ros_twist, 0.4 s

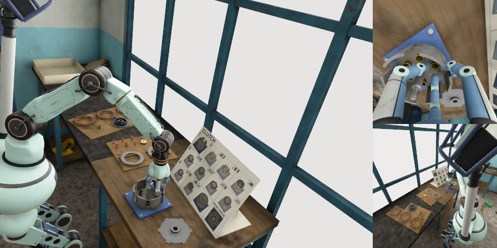R 388 -394 56, -1 1 -100, 50 -86 -1, 26, tips 0 -21 147, 18 11 147, -18 11 146. Base. Camera -160 -1184 922, 56 68 -48, 81 -57 15

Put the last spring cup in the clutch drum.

twist: {linear: {x: -0.004, y: 0.111, z: 0.141}, angular: {x: 0.00, y: -0.01, z: -0.08}}
gripper: {position: 0.026}
thumb: {thumb_x: 0.000, thumb_y: 0.000, thumb_z: 0.000}
index: {index_x: 0.000, index_y: 0.000, index_z: 0.000}
middle: {middle_x: 0.000, middle_y: 0.000, middle_z: 0.000}
cmd_vel: {linear: {x: 0.000, y: 0.000}, angular: {z: 0.000}}
